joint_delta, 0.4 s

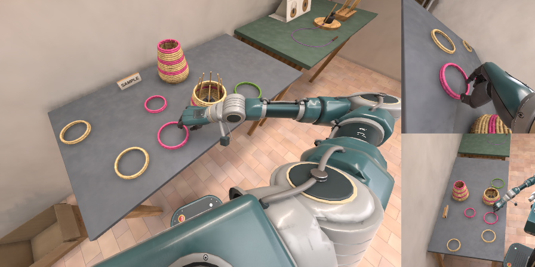R joints 53 74 -75 133 65 -24 -10, 416 -88 65, 32 22 -92, 33 88 33, 17, tips 15 24 124, 15 69 126, 6 44 74, -10 40 66, -21 39 59. Torso joints 629. Base. Camera 114 -29 534, 47 -19 -86, -38 -93 0

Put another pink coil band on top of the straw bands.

R465485487473463529496499t500500500i500498500m500500500r500500500l501500500 B500500500
